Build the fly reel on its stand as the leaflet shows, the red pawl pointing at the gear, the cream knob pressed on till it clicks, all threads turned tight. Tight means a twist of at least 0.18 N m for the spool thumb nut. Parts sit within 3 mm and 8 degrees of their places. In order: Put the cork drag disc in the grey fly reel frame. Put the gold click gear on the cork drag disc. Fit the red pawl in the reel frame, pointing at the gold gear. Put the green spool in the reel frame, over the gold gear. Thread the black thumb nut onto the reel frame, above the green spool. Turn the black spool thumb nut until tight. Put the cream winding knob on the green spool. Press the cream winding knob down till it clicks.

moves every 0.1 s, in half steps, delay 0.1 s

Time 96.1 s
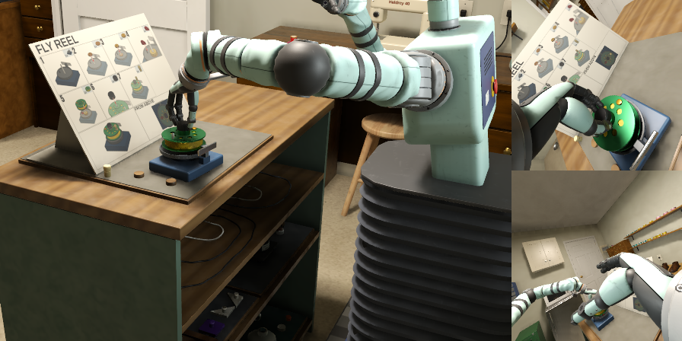C523 R540566662491514401408460503081t513490603i518589604m503590605e604630725 L464619587500600500568500427025t513480605i520442605m506441605e520568508

L500502500498504500500t500491497i500502499m500502498
L502502500498544500500t501486496i499504498m500504498
L502500498500588500500i499505499
L500500500502606500500m500505499e472520526
L500500502502610500500t497490498i500506499
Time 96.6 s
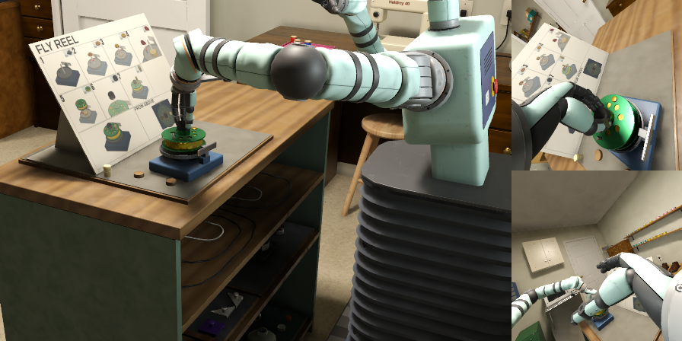C523 R540566662491514401408460503081t513490603i518589604m503590605e604630725 L464620586500600499533499406022t517476604i519442605m505442605e519570509

L500500502500614500500t493490497
L502500502500606500500
L500500502502566500500
L498500502502524500500t489491497
L500500502500506500500
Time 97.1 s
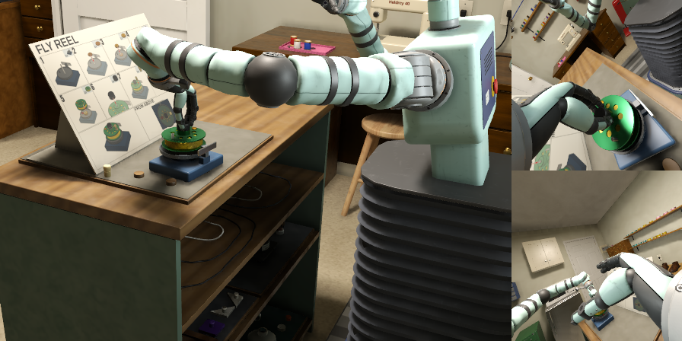C523 R540566662491514401408460503081t513490603i518589604m503590605e604630725 L464620586500600500455501411020t520475604i520444605m505443605e508577522

hold
hold
Lt493493498i500503499m500503499
L500500504498492500500t497498500i500501500m500501500
L500500502498452500500t500501500i500499500m500499500e518482472
L500500502500412500500t499501500i500499500m500498500
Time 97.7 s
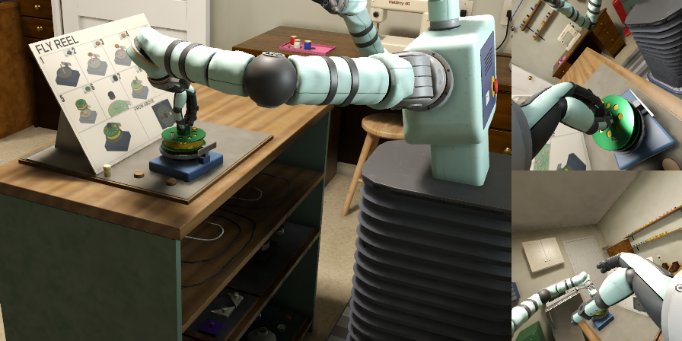C523 R540566662491514401408460503081t513490603i518589604m503590605e604630725 L464620587500600500461500408021t521477604i520444605m505443605e508577522

L502500500500394502500t499501500i500498500m500498500
L504498500500392502500t499501500i500498500m500497500
L504500500502392502500t500502500i499497500
L504500502502398500500t493500500i499503500m500503500e520468488
L502500502502436500500t493500500i500504500
